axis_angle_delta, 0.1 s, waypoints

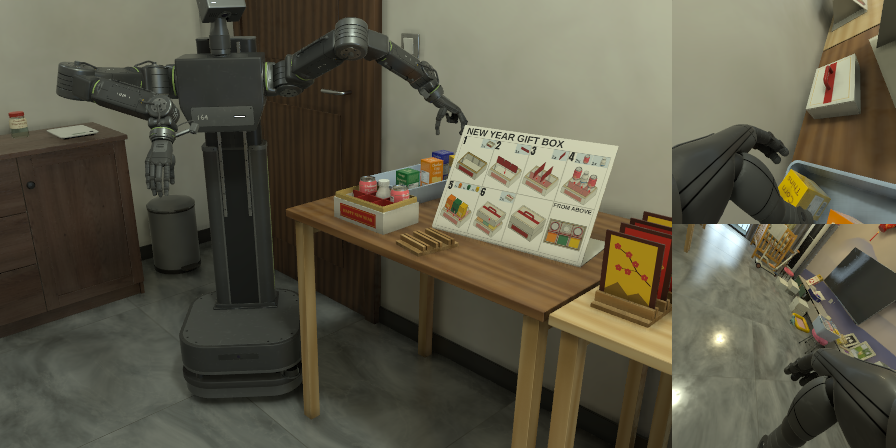R 555 -90 925, 0 0 -100, 100 0 0, 81, tips 13 -10 103, 18 89 104, 3 90 105, -11 90 102, -24 88 86. L 153 718 958, 0 0 -100, -8 -100 0, 61, tips 12 -2 105, 20 -76 105, 5 -76 106, -8 -34 55, -18 -33 50. Base. Camera 2113 290 1386, -94 3 -35, 4 100 -2

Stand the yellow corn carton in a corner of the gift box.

right position: 0.0 0.0 0.0
left position: -4.5 4.6 -5.4; rotation: 0.02 0.01 1.00 14.7; gripper: 6.2; thumb: 0.0 0.1 0.0; index: 0.0 -0.1 0.0; middle: 0.0 0.0 0.0; ring: 0.0 0.0 0.0; little: 0.0 0.0 0.0
base: 0.0 0.0 0.0
